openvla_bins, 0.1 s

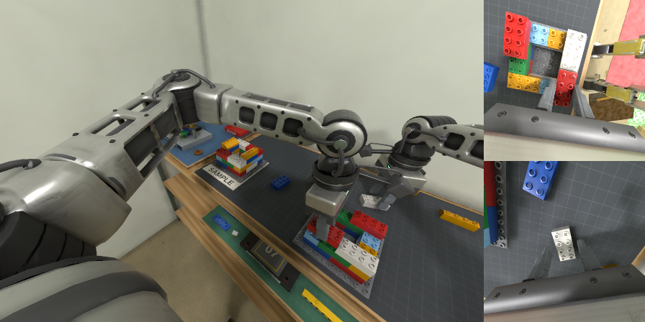R 395 104 466, 0 81 59, 27 -57 78, 48. L 178 141 341, 14 87 46, -69 42 -58, 30. Base. Camera 406, 0 -81 -59

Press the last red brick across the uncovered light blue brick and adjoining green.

128 130 129 128 128 128 112 128 131 130 128 128 128 0 128 128 128
